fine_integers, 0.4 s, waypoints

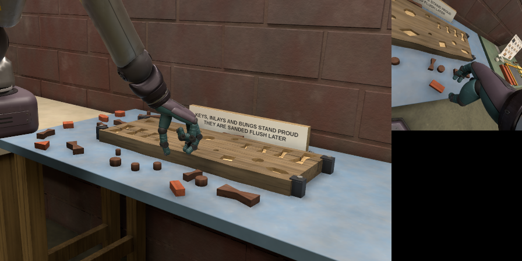R 431 -205 125, -1 1 -100, 94 -34 -1, 37, tips 15 20 124, 24 72 125, 6 72 125, -10 40 66, -22 39 60. Base. Camera -226 -942 444, 67 69 -27, 72 -69 3
43125,-20544,12471,-25669,-17929,-17,3682,1506,2012,12448,2384,7152,12537,597,7235,12542,-976,4022,6635,-2150,3861,5994,0,0,0

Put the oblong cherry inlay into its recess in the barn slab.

44839,-18749,8439,-26489,-16825,2,1491,1546,3099,12230,2333,6646,12430,597,6723,12383,-977,4025,6477,-2092,3911,5891,1,4,0
